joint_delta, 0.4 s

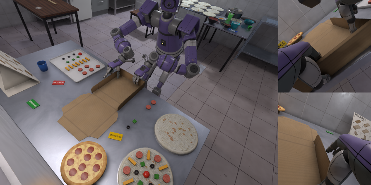R joints 85 27 -74 99 4 -80 92, 627 -60 36, 40 8 -91, 88 -32 36, 71, tips 15 -12 122, 15 104 124, 6 44 74, -10 40 66. L joints 74 41 -66 122 15 -80 67, 514 89 18, 19 -1 -98, -98 8 -19, 10, tips 16 -38 122, 20 -64 125, 5 -62 124, -12 -61 121. Torso joints 407. Base. Camera 1192 542 759, -59 -36 -72, -62 77 12

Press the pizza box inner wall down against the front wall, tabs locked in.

R490495489487473506514495t504504501i500502500m500500500r500500500 L437525475542306548566490t503475489i500519493m500508497r500505499 B500500500
